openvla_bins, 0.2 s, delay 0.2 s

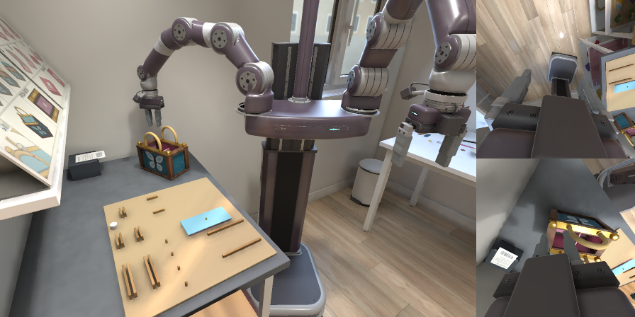R -383 -161 1145, -1 89 45, 99 8 -12, 30. L 413 3 566, -1 89 45, -100 -1 -2, 94. Base. Camera 578, 1 -89 -45

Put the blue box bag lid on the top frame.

147 141 100 129 116 123 82 128 128 128 128 128 128 255 128 128 128
